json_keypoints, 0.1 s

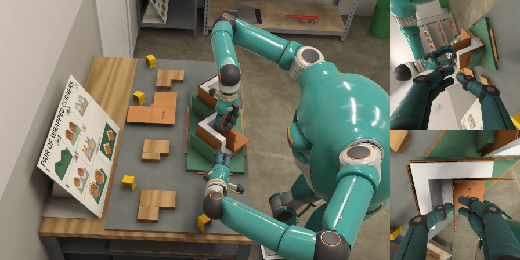R 384 -116 150, -2 -1 -100, -80 -60 2, 10, tips 0 -13 145, 12 15 147, -12 14 147. L 450 85 216, -23 -92 -30, 42 19 -89, 2, tips 0 11 145, 12 -9 147, -12 -8 147. Base. Camera 687 930 1228, -13 -69 -71, -99 15 4
{"right": {"points": [387.0, -115.5, 269.7, 396.1, -107.5, 149.4, 372.2, -125.5, 150.1], "thumb": [0.0, -12.7, 145.0], "index": [11.5, 14.7, 146.6], "middle": [-11.5, 14.1, 146.6]}, "left": {"points": [477.3, 196.0, 252.5, 454.2, 87.2, 206.2, 444.8, 83.0, 225.9], "thumb": [0.0, 10.7, 145.2], "index": [11.5, -8.7, 146.5], "middle": [-11.5, -8.4, 146.8]}, "base": [0.0, 0.0, 0.000]}

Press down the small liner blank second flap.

{"right": {"points": [386.6, -119.3, 286.9, 412.9, -98.5, 166.0, 354.8, -142.0, 167.8], "thumb": [0.0, -39.1, 145.0], "index": [11.5, 39.6, 146.6], "middle": [-11.5, 38.9, 146.6]}, "left": {"points": [453.1, 164.5, 267.5, 442.3, 61.5, 206.1, 430.1, 55.9, 220.9], "thumb": [0.0, 6.7, 145.2], "index": [11.5, -4.9, 146.5], "middle": [-11.5, -4.2, 146.8]}, "base": [0.1, 0.1, 0.000]}
